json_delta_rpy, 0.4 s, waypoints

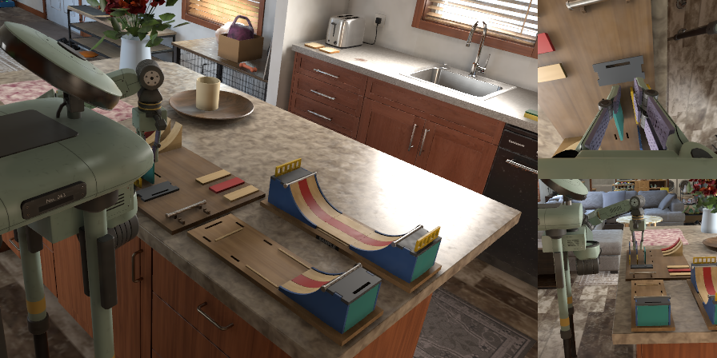R 507 178 133, 0 -1 -100, -96 28 0, 21. Base. Camera -447 -928 837, 73 51 -46, 62 -78 10

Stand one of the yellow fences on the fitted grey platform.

{"arm": {"position": {"x": 9.8, "y": 84.3, "z": -10.0}, "rotation": {"roll": 0.4, "pitch": -0.3, "yaw": 9.6}}, "base": {"forward": -0.3, "left": 0.5, "turn_left": 0.0}}
